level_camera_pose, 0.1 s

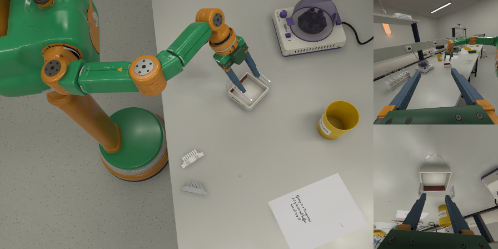R 99 827 440, 45 85 -28, 70 -14 70, 49. L -229 659 934, 71 7 -70, -70 4 -71, 80. Camera 914, -9 93 35, 100 9 0
R525707360545585472570486570049 L443665484571507430430504429080

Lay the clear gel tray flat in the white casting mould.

R525708360545585472570487571051
